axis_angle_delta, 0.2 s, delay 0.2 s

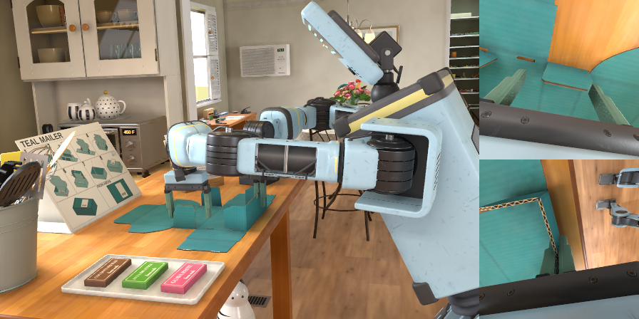R 476 -45 949, 0 5 -100, -99 -15 -1, 3. L 624 110 949, -3 -3 -100, 99 15 -3, 100. Base. Camera -120 1285 1365, 44 -88 -19, -90 -43 -5

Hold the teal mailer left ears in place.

right position: 0.0 -0.1 -1.1; rotation: -0.40 0.85 -0.35 0.6; gripper: 0.0
left position: -0.6 2.1 0.2; rotation: 0.92 0.39 -0.02 1.9; gripper: 8.3
base: 0.0 0.0 0.0
